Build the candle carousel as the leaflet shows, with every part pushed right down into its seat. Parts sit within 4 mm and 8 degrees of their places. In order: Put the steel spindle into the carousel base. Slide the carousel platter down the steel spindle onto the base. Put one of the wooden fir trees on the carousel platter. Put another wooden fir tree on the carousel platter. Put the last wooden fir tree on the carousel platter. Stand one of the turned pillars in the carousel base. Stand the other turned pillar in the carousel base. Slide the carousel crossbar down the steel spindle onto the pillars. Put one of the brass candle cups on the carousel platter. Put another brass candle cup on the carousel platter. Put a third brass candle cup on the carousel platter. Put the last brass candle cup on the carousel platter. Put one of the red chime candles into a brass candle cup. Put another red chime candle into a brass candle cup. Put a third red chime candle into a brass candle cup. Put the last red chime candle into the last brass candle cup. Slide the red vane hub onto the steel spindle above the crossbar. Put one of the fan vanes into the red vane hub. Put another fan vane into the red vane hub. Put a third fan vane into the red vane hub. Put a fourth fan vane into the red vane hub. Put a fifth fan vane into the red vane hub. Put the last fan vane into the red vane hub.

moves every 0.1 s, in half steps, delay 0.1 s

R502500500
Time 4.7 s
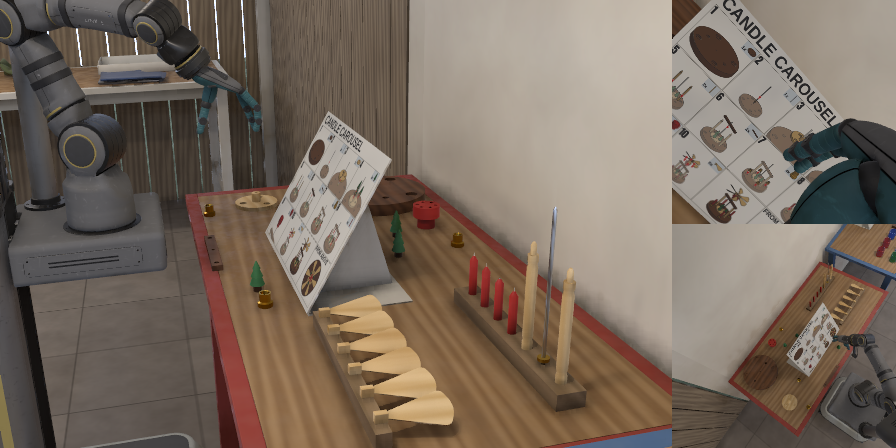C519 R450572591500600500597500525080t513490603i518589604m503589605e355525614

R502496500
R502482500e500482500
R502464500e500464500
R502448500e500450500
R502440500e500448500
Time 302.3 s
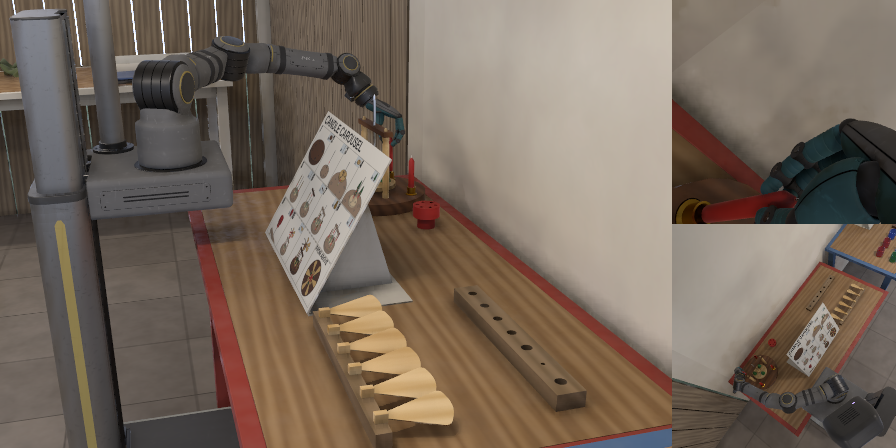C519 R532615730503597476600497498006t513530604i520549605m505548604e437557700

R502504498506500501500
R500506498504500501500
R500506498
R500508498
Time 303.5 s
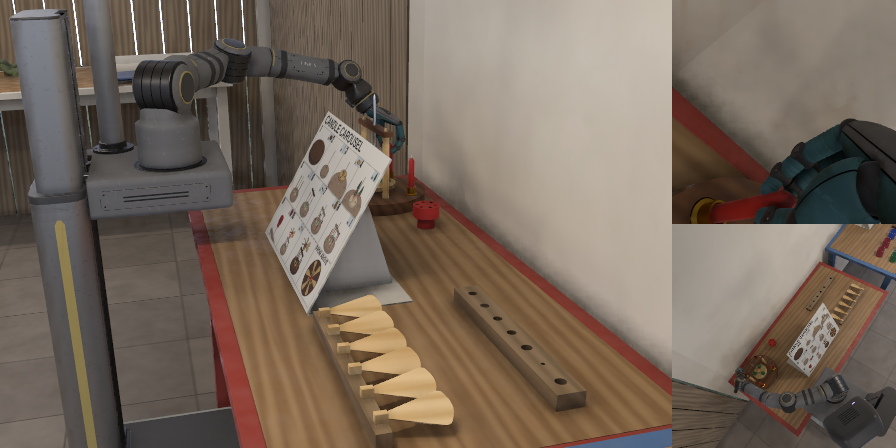C519 R532620730501598479600498498006t512530604i520549605m505548605e438558700

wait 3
Rt501506498i499496499m500498499
R502500498t501500500i500499500m500499500
Rt500499500i500501500m500501500
Rt500499500i500502500m500502500
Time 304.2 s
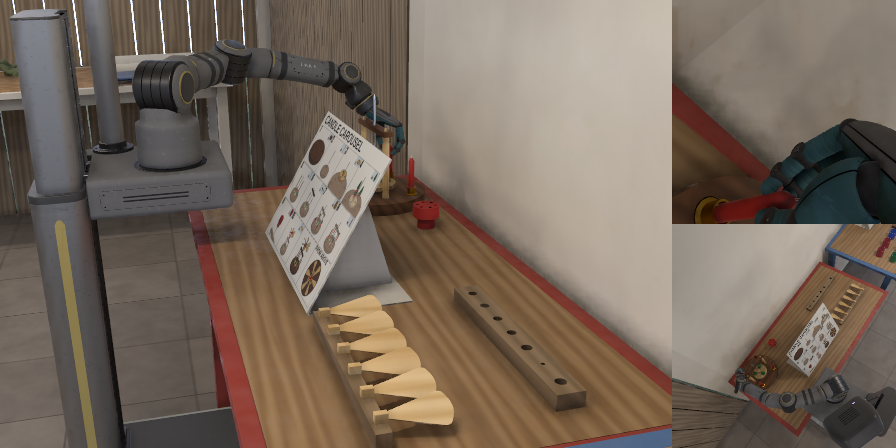C519 R532621730501598479600498498009t512528604i520550605m505549605e438559700

Rt500498500i500503500m500503500
Rt500498500i500503500m500503500
R500498498t500497500i500503500m500504500
hold
hold
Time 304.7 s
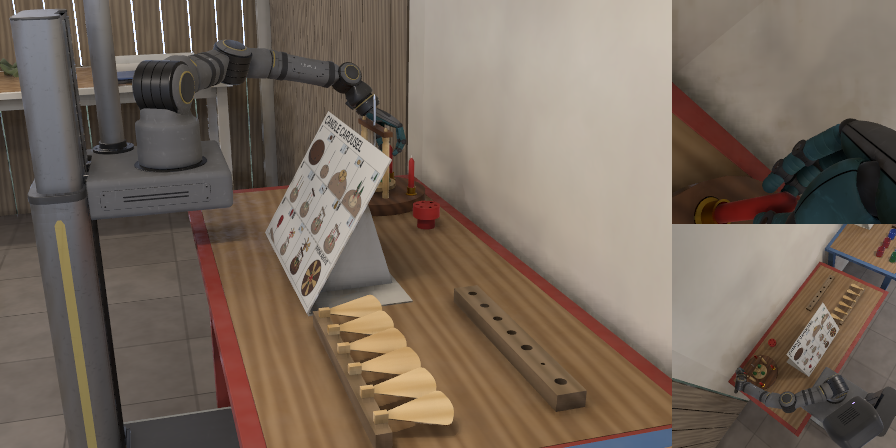C519 R532621730501598479600498498015t512526604i520553605m505553605e438559700

Rm500501500
Rt501499500m500501500
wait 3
R502486498t500496500i500505500m500504500
R502472498
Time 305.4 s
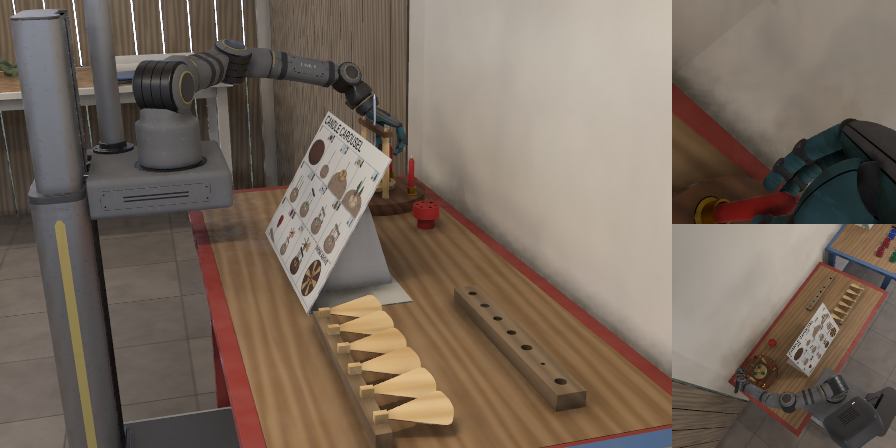C519 R532620730501598479600498498019t513524604i520555605m505555605e438558700

R500452498t500496500i500504500
R502442498
R511444492500502500500t500493500i500506500m500506500
R524452481502508500500t500488500i500511500m500512500
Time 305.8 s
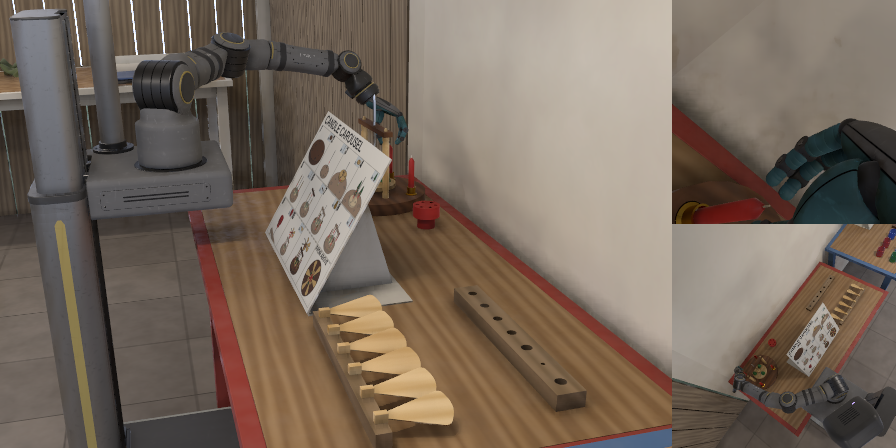C519 R533611730501598479600498498028t513519604i520560606m505559605e438554700

R541458458504514499500t500484500i500516500m500516500
R549454435506522501500t500482500i500518500m500518500
R550446412506528501500t500486500i500514500m500514500
R545438401508534499500t500491500
